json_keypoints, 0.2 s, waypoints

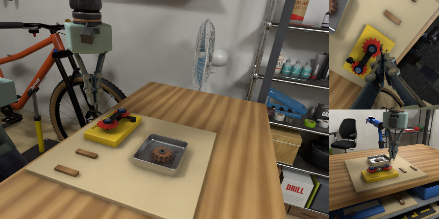R 481 77 134, 4 3 -100, -65 -76 -4, 2. Base. Camera 825 -412 372, -26 88 -41, 94 33 10
{"arm": {"points": [476.8, 74.3, 254.2, 488.3, 85.8, 134.7, 474.0, 69.0, 133.8]}, "base": [0.0, 0.0, 0.000]}

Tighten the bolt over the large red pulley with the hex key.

{"arm": {"points": [477.1, 97.5, 254.0, 487.6, 111.1, 134.9, 477.6, 93.7, 133.7]}, "base": [-0.1, 0.0, 0.000]}
